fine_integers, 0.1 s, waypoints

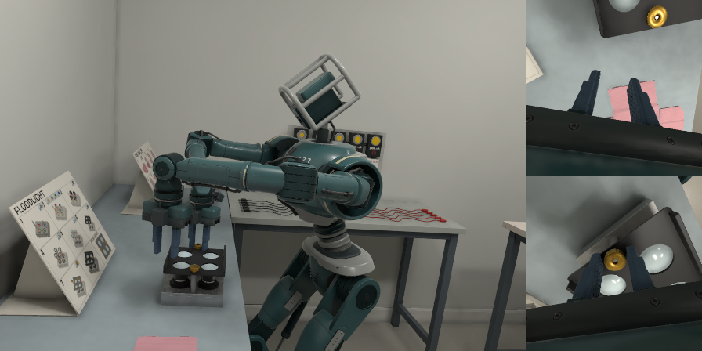R 418 10 107, -1 0 -100, -73 68 1, 32. L 550 187 170, -1 -2 -100, -74 67 -1, 36. Base. Camera 752 1159 574, -41 -89 -20, -91 40 9
41750,961,10742,12534,-28761,-111,3168,54960,18670,17030,12617,-28641,190,3632,0,0,0

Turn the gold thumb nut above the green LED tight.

41719,1028,10737,13490,-28319,-122,3168,54977,18685,17073,12590,-28647,207,3632,-6,-6,0
